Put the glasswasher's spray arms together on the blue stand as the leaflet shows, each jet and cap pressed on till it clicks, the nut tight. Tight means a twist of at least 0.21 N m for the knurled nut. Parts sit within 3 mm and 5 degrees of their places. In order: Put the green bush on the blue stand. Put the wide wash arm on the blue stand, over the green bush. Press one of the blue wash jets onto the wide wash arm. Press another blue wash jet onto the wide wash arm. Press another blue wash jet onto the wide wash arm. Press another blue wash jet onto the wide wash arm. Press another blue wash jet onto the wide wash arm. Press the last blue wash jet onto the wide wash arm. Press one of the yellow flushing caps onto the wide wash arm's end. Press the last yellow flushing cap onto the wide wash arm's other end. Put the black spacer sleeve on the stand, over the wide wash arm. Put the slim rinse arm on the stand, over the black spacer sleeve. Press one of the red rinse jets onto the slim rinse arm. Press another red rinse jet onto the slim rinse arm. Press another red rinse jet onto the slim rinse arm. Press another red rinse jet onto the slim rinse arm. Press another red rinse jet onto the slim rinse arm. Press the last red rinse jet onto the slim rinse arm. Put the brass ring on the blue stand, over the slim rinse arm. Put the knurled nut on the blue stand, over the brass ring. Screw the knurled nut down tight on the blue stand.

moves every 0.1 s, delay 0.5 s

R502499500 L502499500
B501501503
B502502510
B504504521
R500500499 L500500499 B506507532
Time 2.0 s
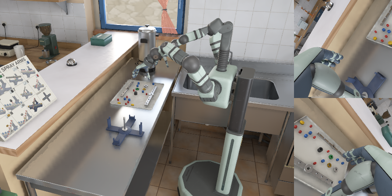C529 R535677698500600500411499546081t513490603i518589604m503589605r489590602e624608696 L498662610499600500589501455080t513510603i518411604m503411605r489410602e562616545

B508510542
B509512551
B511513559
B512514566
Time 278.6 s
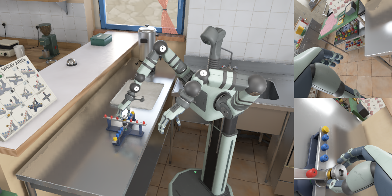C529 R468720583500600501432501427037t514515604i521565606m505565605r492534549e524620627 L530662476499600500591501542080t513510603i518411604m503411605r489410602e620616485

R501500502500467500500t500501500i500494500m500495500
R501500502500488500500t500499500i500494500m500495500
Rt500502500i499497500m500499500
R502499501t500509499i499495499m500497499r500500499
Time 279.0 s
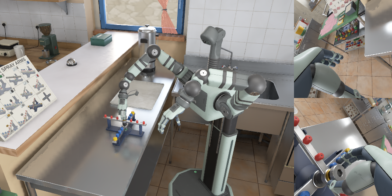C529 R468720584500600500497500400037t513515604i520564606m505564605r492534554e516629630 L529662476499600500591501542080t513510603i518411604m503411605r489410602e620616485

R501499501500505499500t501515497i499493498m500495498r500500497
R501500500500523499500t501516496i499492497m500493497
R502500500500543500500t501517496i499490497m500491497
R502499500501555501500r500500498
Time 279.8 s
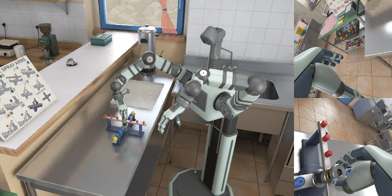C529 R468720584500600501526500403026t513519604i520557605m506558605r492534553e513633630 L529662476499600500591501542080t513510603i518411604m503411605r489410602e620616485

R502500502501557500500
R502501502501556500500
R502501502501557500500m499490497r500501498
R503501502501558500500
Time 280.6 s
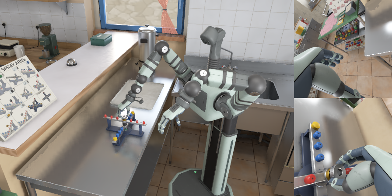C529 R468720584501600500402501480026t513520604i521557605m506559605r492534549e532617608 L530662475499600500591501542080t513510603i518411604m503411605r489410602e620616485

R503501501500508500500t499500500i500501500m500501500r500499500
R502500502500477499500t499500500m500501500r500499500
R502500502500456499500t499499500i500501500m500501500
R502500501499445499500m500502500
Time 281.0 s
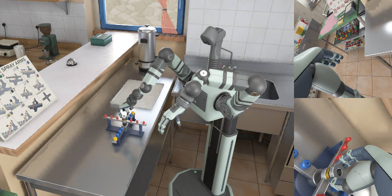C529 R468720584501600500414501550026t515520604i521557606m505558605r492535547e534622595 L530662475499600500591501542080t513510603i518411604m503411605r489410602e620616485

R501500499499443499500t499497500i500502500m500504500
R501500499499443500500t499496500i500504499m500505500r500500502
R501500499498444500500t499497500i499504499m500504500r500499505
R501499500498444500500i499502500r500500506
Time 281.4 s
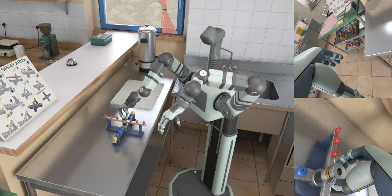C529 R468720584501600501418500557029t515518605i521560606m505559605r492534547e534622594 L530662475499600500591501542080t513510603i518411604m503411605r489410602e621616486

R500499501499443500500m499500500r500499505
R500499502499443500500i500499500m500499500r500500504
R500499501499443500500
R500499501499443500500
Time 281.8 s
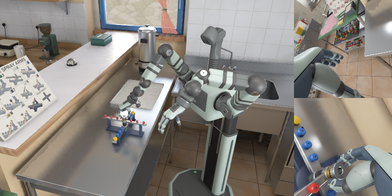C529 R468720584501600501402501479036t514515605i521564605m505564605r492534548e530617613 L530662476499600500591501542080t513510603i518411604m503411605r489410602e620616485

R500499501499443500500t499502500i500498500m500498500
R500499501499443500500t499505500i500495500m500495500
R501500501500447500500m500495500
R501500502500466500500t500501500i500495500m500495500
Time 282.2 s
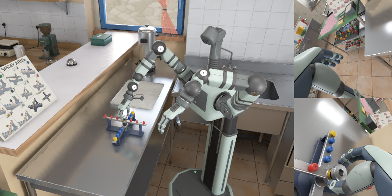C529 R468720584500600501448501415037t513515604i520565605m505565605r492533555e521623628 L530662476499600500591501542080t513510603i518411604m503411605r489410602e620616485

Rt500499500i500496500m500495500
Rt500501500i499500500m500499500
R502499501500500500500t500507499i499497500m500497499r500500499
Rt501514497i499495498m500495497r500500497
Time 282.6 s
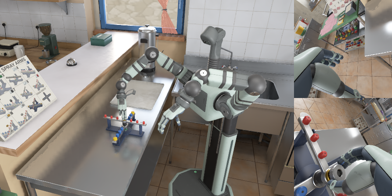C529 R468720583499600500517500401034t513516604i520563605m505563605r492534555e513633630 L530662476499600500591501542080t513510603i518411604m503411605r489410602e620616485

Rt501511498i500495499m500495498
Rt501511498i500494499m500493498
Rr500500498
R502498500t501511498i499494499r500500498
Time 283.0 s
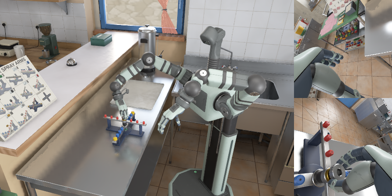C529 R468720584499600500546501411030t513517605i520559605m505558606r492534555e509639629 L530662476499600500591501542080t513510603i518411604m503411605r489410602e621616485

R502498500r500500498
R502498500r500500498
Rt501513497m500493498r500500498
Rt502514496i499494498r500500498
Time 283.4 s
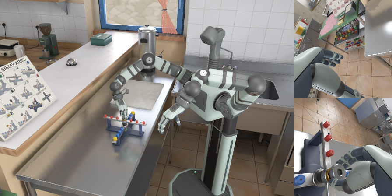C529 R468720584499600500546501411027t512519604i520559605m505559605r492534553e509639629 L529662476499600500591501542080t513510603i518411604m503411605r489410602e621616485

Rt502516496i499493498m500492497r500501498
R502498500500512500500
R502498499500534500500
R503498499501551500500r499501499
R503498500501556500500
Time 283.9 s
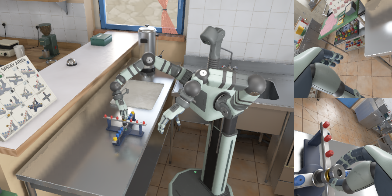C529 R468720584499600500546501411026t512519604i520558605m505558605r492534549e509639629 L529662476499600500591501542080t513510603i518411604m503411605r489410602e621616485

R503499500501556500500e523472498
R502499500501557500500
R503499500501557500500
R503499501501558500500
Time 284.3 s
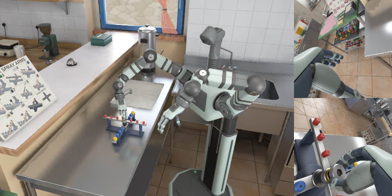C529 R468720584500600500516500401026t512519604i520558605m506558605r492535548e512634629 L529662476499600500591501542080t513510603i518411604m503411605r489410602e621616485

R503500501501558501500
R502500501501558501500t505514496i498492498m499490497r500501500
R502500501501558500500
R502500501501557500500
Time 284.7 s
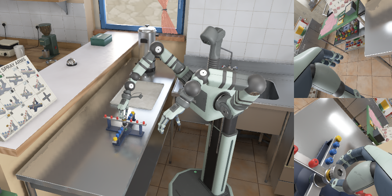C529 R468720584501600501431501427026t511520604i520558605m506559605r491535547e525619625 L529662476499600500591501542080t513510603i518411604m503411605r489410602e621616485

R502500501501557500500
R502500501501558500500t500514497
R503499501500545500500t500507499i500495499m500496499
R503499501500522500500t499500500i501500500m500501500
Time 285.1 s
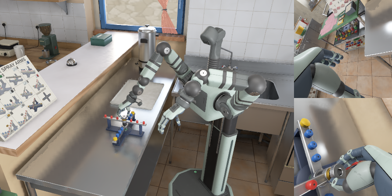C529 R468720584501600500400501491026t513521604i520559605m505559605r491536547e531617610 L530662475499600500591501542080t513510603i518411604m503411605r489410602e620616485

R502500501500493500500i500501500
R502500502500465500500t500499500m500501500
R502500501500449500500i499501500m500501500
R501500500499444499500t500499500
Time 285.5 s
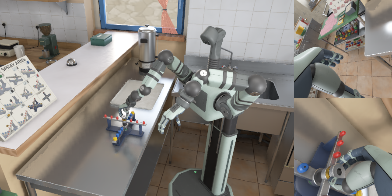C529 R468720583501600500429501570026t515520604i520559605m504558605r491536547e533626591 L529662475499600500591501542080t513510603i518411604m503411605r489410602e620616485

R501500499499443499500t500496500i500503500m500504500
R501500500499444500500
R501499500499443500500
R501498501499444500500i500500499
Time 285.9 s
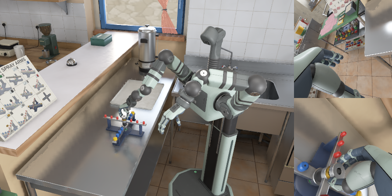C529 R468720584501600500412500548029t515519604i520561605m504560606r491536547e534623594 L530662475499600500591501542080t513510603i518411604m503411605r489410602e621616485

R500499501499443500500t499499500i500499500r500499503
R500500501499443500500m501500500r500499504
R500500501499443499500r500499504
R500499501499443499500t499500500r500499505
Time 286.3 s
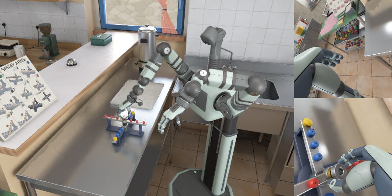C529 R468720583501600501405501469036t514516604i520564605m504564606r491536547e531617610 L530662476499600500591501542080t513510603i518411604m503411605r489410602e620616485

R500499501499444500500t499504500i500497500m500496500r500499505
R501499501499444500500t499505500i500495500m500494500
R501500502500456500500t499500500i500495500
R501500502500478500500i500495500m500494500
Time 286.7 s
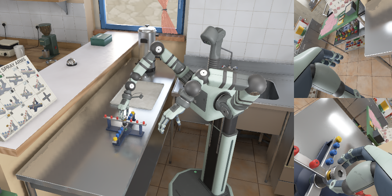C529 R468720583500600501457501410037t514515604i520564605m505564606r491535550e522621628 L530662476499600500591501542080t513510603i518411604m503411605r489410602e620616485

Ri500495500m500499500
Ri500494500m500499499
Rt500505499i500498499m500497498
R501499501500513500500t501511498i499497498m500494498r500500498
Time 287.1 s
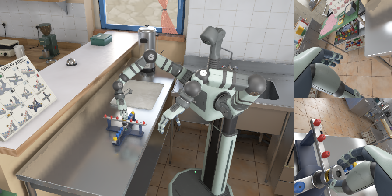C529 R468720584499600500541501409030t513517605i520560605m505560606r491534555e510638629 L529662476499600500591501542080t513510603i518411604m503411605r489410602e620616485

R501500500500534500500
R501499500501551500500i499496499r500500497
R502499500501556500500t501510498i499495499m500494498
R502499500501557500500t501511498m500493498r500500498
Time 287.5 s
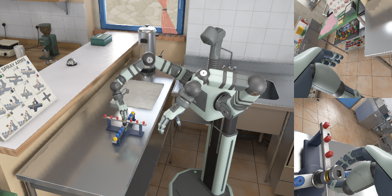C529 R468720584499600500546501411029t512516604i520556606m505558605r491534555e509639629 L530662476499600500591501542080t513510603i518411604m503411605r489410602e621616485

R501500501501556500500t502512498i499494499r500500498
R502500501501556500500t503514498m500491497r500500498
R502500502501557500500t503514497i499493498r500500498
R503501502501556500500m499490496r500501498
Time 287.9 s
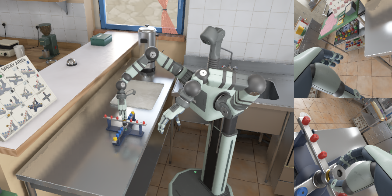C529 R468720583500600501495501400027t512518604i520556605m505558605r491534553e515630630 L530662476499600500591501542080t513510603i518411604m503411605r489410602e621616485

R503501502501556500500t502512497r500501498
R503501502501557500500
R503501502501558500500i499491498r500501498
R503501502501558500500
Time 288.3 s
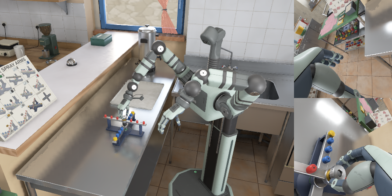C529 R468720583501600500423501436026t512519604i520557605m506559606r491534551e525619625 L529662476499600500591501542080t513510603i518411604m503411605r489410602e620616485

R503501502501558499500
R504501501501544499500t499506499i499496499m500495499
R504501501501522499500t499501500i500501500m500501500r500499501
R504500501500493499500t499500500
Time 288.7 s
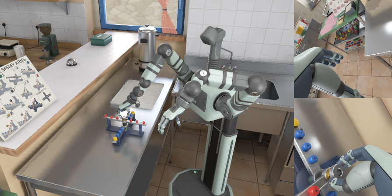C529 R468720583500600500401500511026t514520604i520558605m505559605r491535549e533617605 L529663475499600500591501542080t513510603i518411604m503411605r489410602e620616485

R504501501500466499500t499500500i500501500m500501500
R503501501499449499500t499499500i500501500m500501500
R502501500499444499500t500499500m500502500
R501501499499443499500t500496500i500502500m500504500
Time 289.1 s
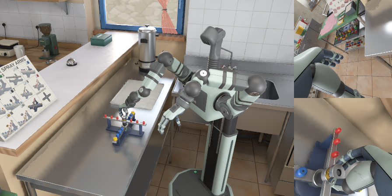C529 R467720583500600500431500573027t514519604i520558605m505559605r491536547e533626590 L529663475499600500591501542080t513510603i518411604m503411605r489410602e621616486

R501500498499443499500t500497500i499501499m500504500
R501499499499444499500
R501499500499444500500
R500499501498444500500i500501500r500499503
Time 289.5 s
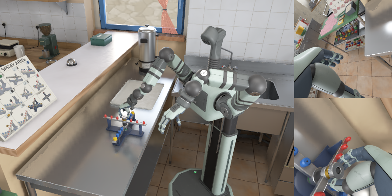C529 R468720584501600500405500530030t514518604i520562606m505560605r491535548e535621596 L530662476499600500591501542080t513510603i518411604m503411605r489410602e621616486

R500499501498444500500t499499500r500499505
R500499501499443500500
R500500501499443500500r500500504
R500499501499443500500t499504500i500497500m501496500r500500503
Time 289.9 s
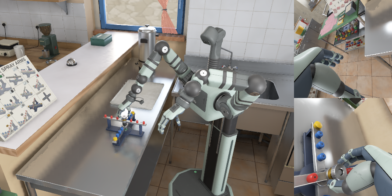C529 R468720583501600501413502450036t514515604i520563605m505564605r491535548e529617615 L530662475499600500591501542080t513510603i518411604m503411605r489410602e620616485

R500499501499443500500t499505500i500496500m501495500
R501499501500455500500t500505500m500495500
R501500502500478500500t499500500i500496500m500494500
Rt500499500i500496501m500494500
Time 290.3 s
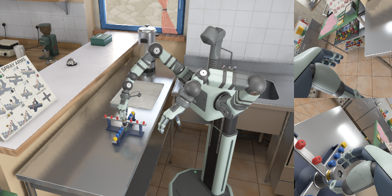C529 R468720583500600501476501403037t513515604i520564605m505565605r491534553e520624629 L530662476499600500591501542080t513510603i518411604m503411605r489410602e620616485

Rt500501500i500501501m500499500
Rt500507499i500499500m500497499
R501500500500513500500t501516496i499495498m500494497r500500498
R501500500500534500500t502525493i499490497m499489495
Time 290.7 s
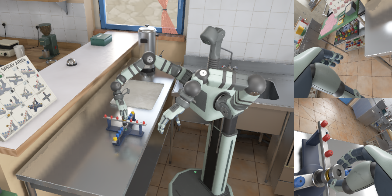C529 R468720584499600500546501411030t513517605i520560605m505559606r491534555e509639629 L529662476499600500591501542080t513510603i518411604m503411605r489410602e620616485

R503499500501550500500t503527491i499489496m499487494r500500497
R503499500501556500500t503527491i499488497m499486495
R503499500501557500500t504527491r500500498
R502499500501557500500r500500498
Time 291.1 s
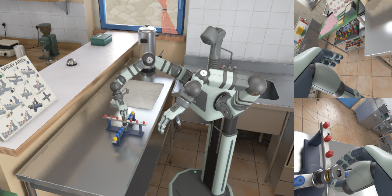C529 R468720584500600500540500408028t512518604i520558605m506558606r491534555e510638629 L529662476499600500591501542080t513510603i518411604m503411605r489410602e621616485

R503500500501557500500r500500498e522479478
R503500500501556500500
R503500501501557500500t506526491i498488496m500485494r500501498
R503500501501558500500
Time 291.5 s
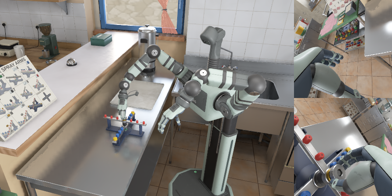C529 R468721584500600501475501403025t511520604i520557605m505557605r491534552e517627629 L530662476499600500591501542080t513510603i518411604m503411605r489410602e621616486

R503500501501557500500
R503500500501557500500t503525491i499486496r500501498
R502500500501558500500
R502500501501558500500
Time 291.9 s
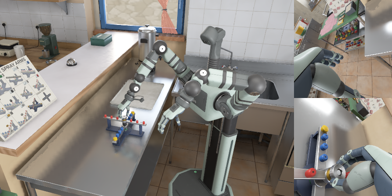C529 R468720584501600500408501461025t512521604i520558605m505558606r491534550e529617616 L529662476499600500591501542080t513510603i518411604m503411605r489410602e620616485

R502500501500545500500t501513497i498493499m500492498
R502500500500522500500t501500500i499500500m499500500r500499501
R502500501500504500500t501500500i499501500
Rt502500500i500501500m500500499
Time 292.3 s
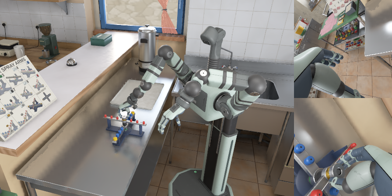C529 R468720584501600500405501531025t514521604i520559605m505558605r491535548e534619601 L530662475499600500591501542080t513510603i518411604m503411605r489410602e620616485

R502500501500487499500t501500500i500501500m500500499
R501500501500468499500t501499500i500501500m500501500
R501500501499454500500t500495500i499504500m500505500
R501499500499450500500i499505500m500506500r500500503
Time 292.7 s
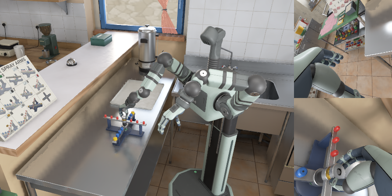C529 R468720583500600500432500573028t513519604i520560605m505560606r491535548e533627590 L529662475499600500591501542080t513510603i518411604m503411605r489410602e621616485

R501499500499450500500t499496500r500499505
R500500501499450500500i500502500m500501500
R500500501499450500500t499500500i500499500m500499500r500499504
R500499501499450500500i501498500
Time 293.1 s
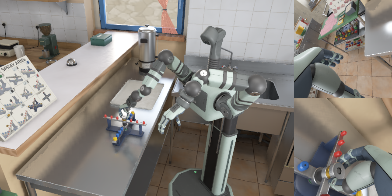C529 R468721584501600501413501549030t514519604i520562606m505561606r491535548e534624593 L530662475499600500591501542080t513510603i518411604m503411605r489410602e621616485

R500499501499450500500r500500502
R500499501499449500500
R501499501499449499500i500499500
R501499501499449500500
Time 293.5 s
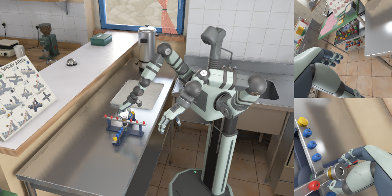C529 R468721583501600501405501470039t513514604i520566606m505565606r491534553e530617613 L530662475499600500591501542080t513510603i518411604m503411605r489410602e620616485

R500500502500460500500
R500500502500480500500
hold
hold
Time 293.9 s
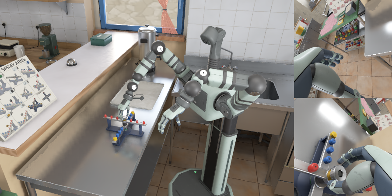C529 R468720583500600501449501414038t513515604i520565606m505565605r491534555e522622628 L530662476499600500591501542080t513510603i518411604m503411605r489410602e620616485

Rt500503500i500496500m500496500
Rt500505500i500494500m500495500
Ri500494500m500495500
Rt500504500i500494500m500494500
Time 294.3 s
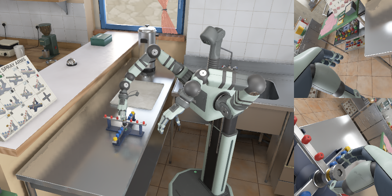C529 R468721584500600501483501401037t513515604i520564606m505565605r491534555e518627630 L529662476499600500591501542080t513510603i518411604m503411605r489410602e620616485

Rt500499500i500494500m500494500
Rt500504499i499497499m500497499
Rt501516496i499493498m500494497r500500498
Rt502526492i498490496m500490495
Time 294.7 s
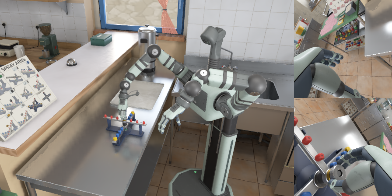C529 R468721584500600501483501402030t513518605i520559606m505561606r491534555e518627630 L530662476499600500591501542080t513510603i518411604m503411605r489410602e620616485

Rt502528491i498488496m500488495r500500497
Rt502527491i498487496m499487495
Rr500500498
Rt501523493i499488497m500488496r500500498
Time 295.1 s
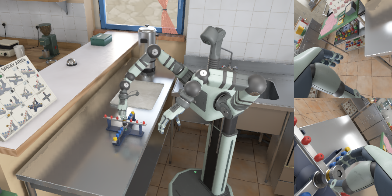C529 R468720583500600501483501402028t513517605i520557606m505558606r491534555e518627630 L530662476499600500591501542080t513510603i518411604m503411605r489410602e620616485

Rt500518495i499491498m501491497r500500498
R501499500500512500500r500500498
R501499500500533500500t500520494m500490496r500501498
R501499500500540500500t501519495m499490497r500501498
R500499501501529501500t504520494i498491497m499489496
R499500501501518501500t507522493i498490496m499487495r500501498
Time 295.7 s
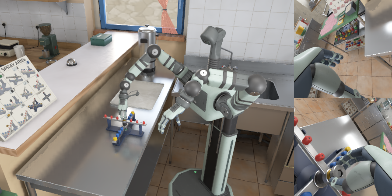C529 R468721584500600501482501402025t514520604i520556605m505558605r491534551e518627630 L530662476499600500591501542080t513510603i518411604m503411605r489410602e620616485

R499500502500514500500t508525492i498489497m499485495
R499499502500512500500t509526491m499485494r500501499
R499499502500508500500i497490497
R499500502500506500500t510526491
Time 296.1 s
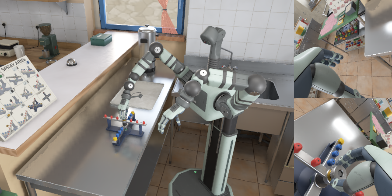C529 R469720583500600500445500417024t509520604i521555605m506559605r491535549e523621627 L530662476499600500591501542080t513510603i518411604m503411605r489410602e620616485

R499500503500505500500
R499499503501505500500
R499500503501505500500
R500500502499499500500
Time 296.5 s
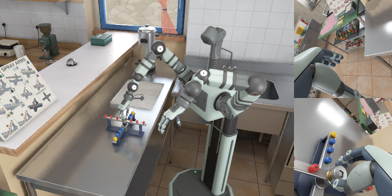C529 R468720583500600501430501428024t508520604i521554605m506559605r491536547e525619625 L530662475499600500591501542080t513510603i518411604m503411605r489410602e620616485

Rt511526490i498489496
R500500502500498500500
hold
hold
